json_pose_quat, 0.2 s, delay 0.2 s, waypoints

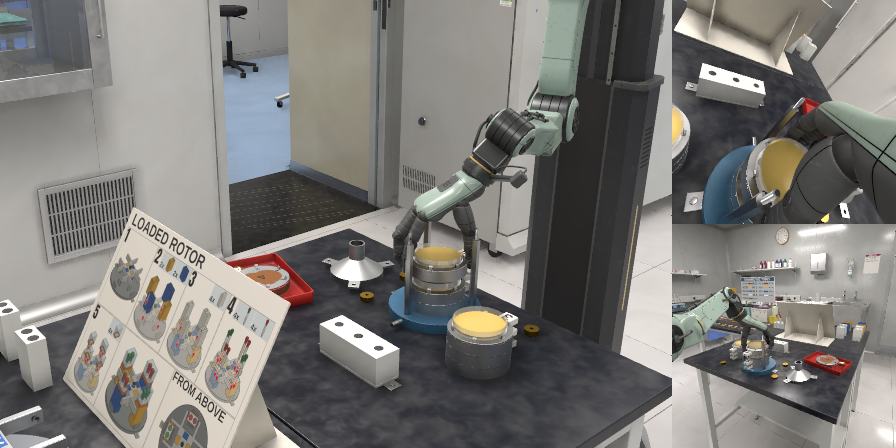R 573 35 107, 4 4 -100, 74 -68 0, 100, tips 20 -1 149, 27 117 150, 5 118 150, -16 113 146. Base. Camera 1739 798 749, -70 -61 -38, -66 76 0
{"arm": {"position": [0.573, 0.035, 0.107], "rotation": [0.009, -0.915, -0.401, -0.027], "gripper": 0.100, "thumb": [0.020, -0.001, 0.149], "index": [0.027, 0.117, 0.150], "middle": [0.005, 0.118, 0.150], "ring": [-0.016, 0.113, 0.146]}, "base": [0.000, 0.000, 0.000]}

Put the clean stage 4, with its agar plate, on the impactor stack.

{"arm": {"position": [0.573, 0.034, 0.098], "rotation": [0.009, -0.916, -0.401, -0.015], "gripper": 0.085, "thumb": [0.021, 0.023, 0.150], "index": [0.026, 0.100, 0.152], "middle": [0.005, 0.110, 0.151]}}
